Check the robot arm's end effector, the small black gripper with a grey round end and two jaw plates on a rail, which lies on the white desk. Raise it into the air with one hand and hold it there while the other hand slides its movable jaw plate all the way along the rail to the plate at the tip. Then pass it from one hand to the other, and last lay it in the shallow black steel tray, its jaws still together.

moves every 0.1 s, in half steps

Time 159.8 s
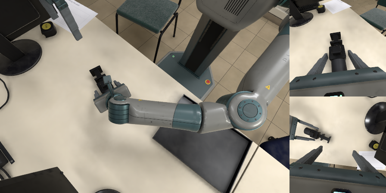C570 R434600351500600500426500567128e445544435 L462651315463572559584500554086e572592275

hold
hold
L502498500500500500460
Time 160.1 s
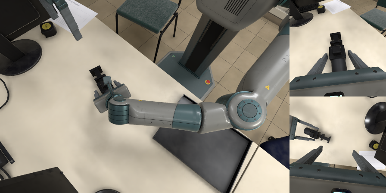C570 R434600351500600500426500567128e445544435 L462651315463572559584499554086e572592275

L502498500500500500460
L502496500500500502460
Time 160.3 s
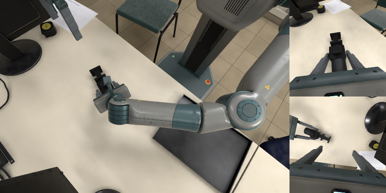C570 R434600351500600500426500567128e445544435 L462651315463572559584499554059e572592275

L504496499500500502460
L504496499500500500490
